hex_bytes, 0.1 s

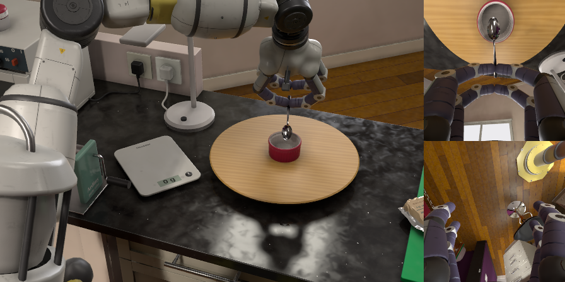R 89 706 -159, 0 100 0, -16 0 99, 202, tips 29 -117 235, 29 116 235, -29 116 235, -29 -116 235. L 185 857 1406, 9 92 38, -98 0 21, 0, tips 29 13 210, 29 -10 210, -29 -10 210, -29 11 210. Camera 1011, -2 58 82, 100 3 0

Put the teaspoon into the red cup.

7FF80080080080080000080080080080080080080080080080080080085A806887800800800FF8800800800800800800800800800800800800
